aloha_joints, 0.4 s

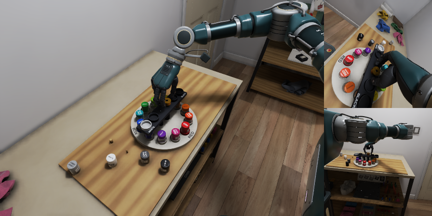R joints 92 55 -101 93 121 -58 -58, 528 -150 127, 0 -1 -100, 8 100 -1, 42, tips 15 18 124, 24 75 126, 7 75 125, -10 40 66, -22 39 60. Torso joints 695. Base. Camera 233 289 609, 42 -57 -71, -82 -58 -1
[1.601, 0.956, -1.761, 1.629, 2.116, -1.004, -1.019, 0.44, 0.015, 0.018, 0.124, 0.024, 0.075, 0.126, 0.007, 0.075, 0.125, -0.010, 0.040, 0.066, -0.022, 0.039, 0.060, 0.695, 0.000, 0.000, 0.000]

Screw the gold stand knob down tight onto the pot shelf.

[1.560, 0.678, -1.702, 1.266, 2.217, -1.612, -1.856, 0.43, 0.015, 0.018, 0.124, 0.024, 0.075, 0.126, 0.007, 0.075, 0.125, -0.010, 0.041, 0.065, -0.021, 0.039, 0.060, 0.693, 0.000, 0.000, 0.000]
